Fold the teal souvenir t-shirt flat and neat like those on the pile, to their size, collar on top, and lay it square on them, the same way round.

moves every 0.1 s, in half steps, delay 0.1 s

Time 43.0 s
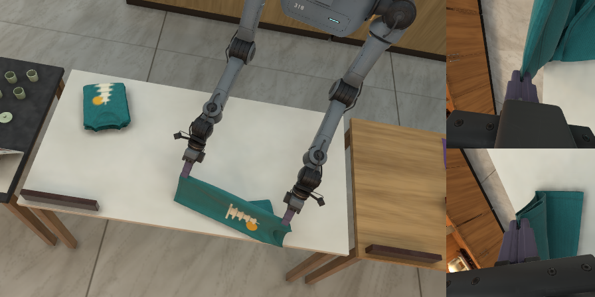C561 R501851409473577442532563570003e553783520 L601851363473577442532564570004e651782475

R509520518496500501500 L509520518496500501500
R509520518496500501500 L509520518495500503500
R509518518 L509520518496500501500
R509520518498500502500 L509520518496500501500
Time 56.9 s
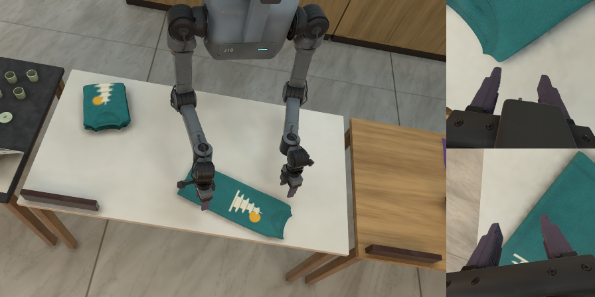C561 R522870389504598482466519592057e498826486 L611870407505598481466519592056e618827505

R536496490506472503500 L448496509506474503500
R536498490506474503500 L447496511507472503500
R538498491506474503500 L450496509507472505500
R538498491505472505500 L448500509505474505500
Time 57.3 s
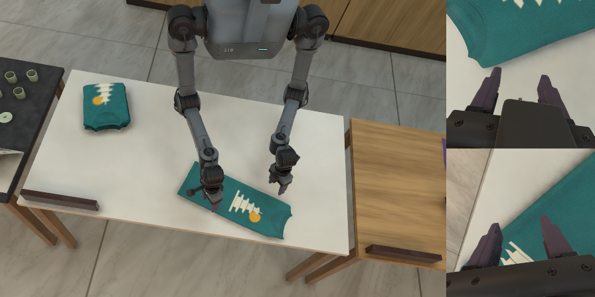C561 R531869387504599487447514583057e502824481 L599869409505599486446514583056e618826501

R536498490505472505500 L447500511505474505500
R536500490506472503500 L447500511505472505500
R538502491506472503500 L448500509505472505500
R536502490506474503500 L448502509507474505500
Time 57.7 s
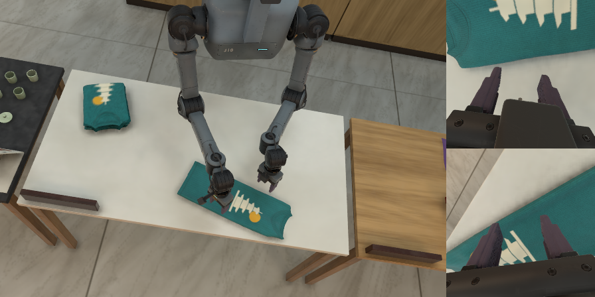C561 R539869385503600492430508570057e506821474 L588869411504600491430509570056e615825497

R536502490506474503500 L448504509507474503500
R534504490506474503500 L450504509506474503500
R532504490506474503500 L453504510505474505500
R530504493504478503500 L460504509505478505500
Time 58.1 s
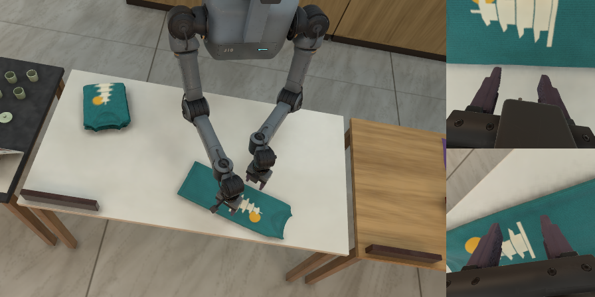C561 R547869383502600497416503555057e510816468 L576869413502600497416504555056e610823493

R523504494502484502500 L466504506504484503500
R515504497502488500500 L477504504502490500500e484492487
R511502498502492500500 L486502501502492500500
L492500501
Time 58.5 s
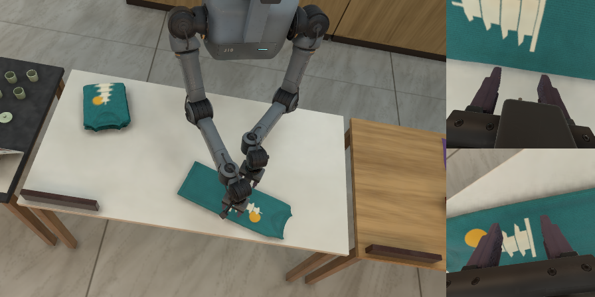C561 R552870382500600499410500543057e513812464 L569870415500600500410501543056e605822491

hold
R500500500
hold
hold
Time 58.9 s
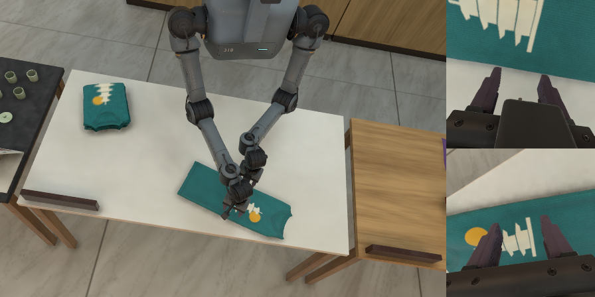C561 R553870382500600500409500541057e514812463 L568870415500600500409500541056e604821491

R500504500 L502506500500498500500
R500510500 L500512500500494500500
R500518500 L500518500500490500500
R500524500 L500522500500488500500
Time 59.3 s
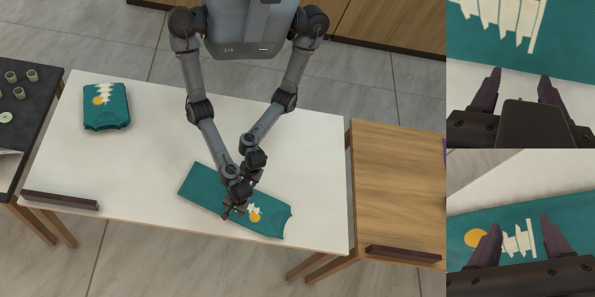C561 R553872381500600500409500542057e514812463 L568872415500600500408500539056e604821491

R500526500 L500526500500488500500
R500526500 L498526500
R498526500 L500524500
R500526500 L500520500498502500500
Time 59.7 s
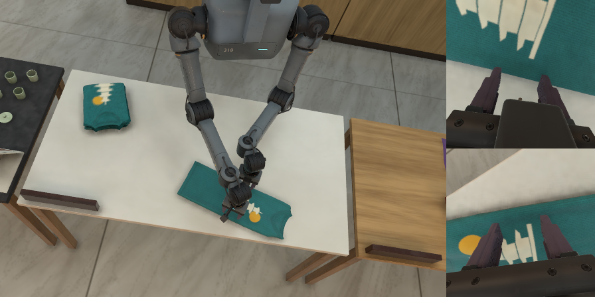C561 R553878381500600500409500542057e514811462 L568878415500600500405500532056e600821492

R500516500 L500512502
Le506506511
hold
Le510508512
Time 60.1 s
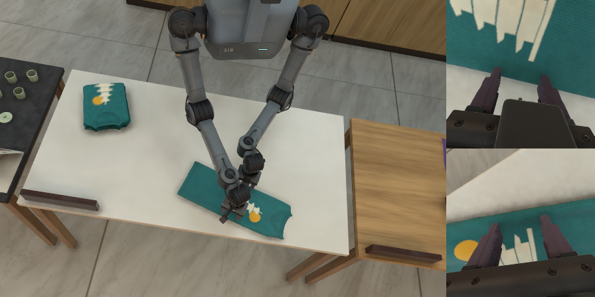C561 R553880381500600500409500542057e514811462 L568880415500600500406500533056e599822494

R500508500 L500508500500504500500
R500518500 L502522500500510500500
R500520500 L498526500500512502500
R500514500 L498518500500510502500
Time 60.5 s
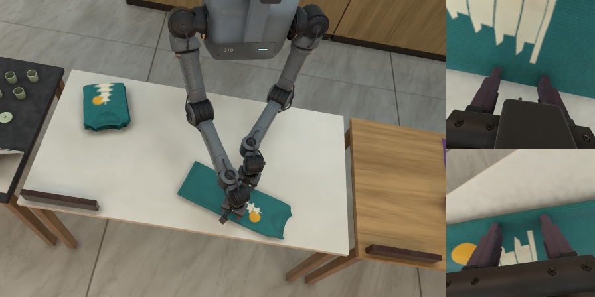C561 R553883381500600500409500542057e514811461 L568883415500600500407500538056e600823496

R500508498 L502510500500506500500
R500504498
hold
hold
hold
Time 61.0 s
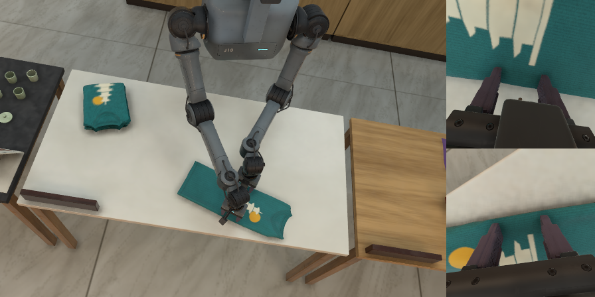C561 R553885381500600500409500542057e514810460 L568885415500600500409500541056e599823497

R500502500 L500502500
R500506500
R500506500 L498502500
R502506500 L498502500
R500506500 L500502498
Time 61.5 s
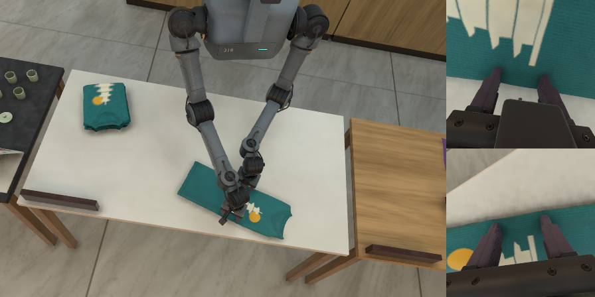C561 R553886381500600500409500542057e514810460 L568885415500600500409500541056e598823497

R500506500 L500504500
R500506500 L500502500
R500506502
L498504502
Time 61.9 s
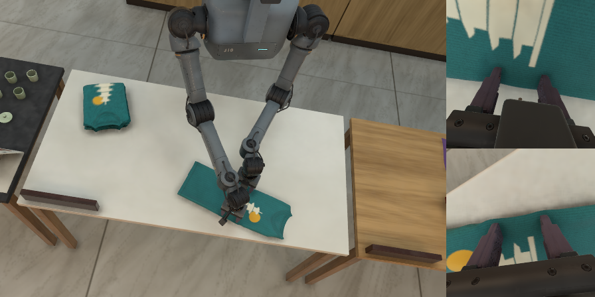C561 R553886381500600500409500542057e514809460 L568886415500600500409500541056e598823497

hold
R500506502 L498502502
hold
L496502501
R500506502500500500495 L496504501500502500495
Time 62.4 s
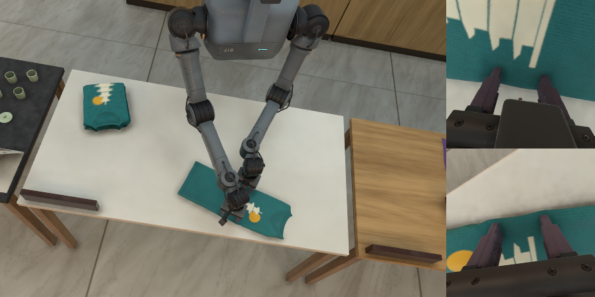C561 R553886381500600500409500542057e514809460 L568886415500600500409500541056e598823497

hold
R500506502500500500495
hold
R499506504500500500497 L496502501502500502497
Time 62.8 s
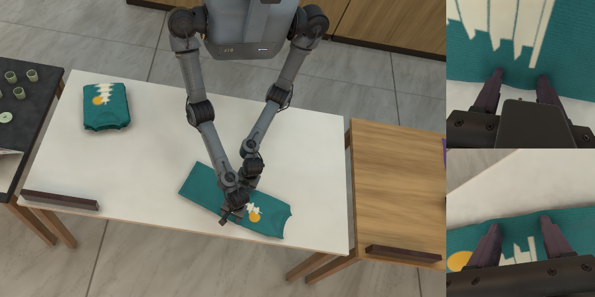C561 R553886381500600500409500542053e514809460 L568886414501600500409501542052e598823497

hold
R500500502500500500496 L500500502500500500497
hold
hold
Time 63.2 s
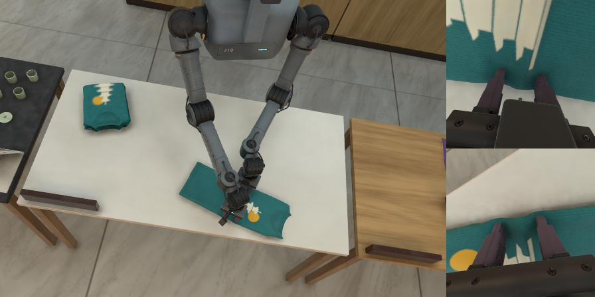C561 R553886381500600500409500542046e514809460 L569886414500600500409500542046e598823497

hold
hold
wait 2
Le509504506
hold
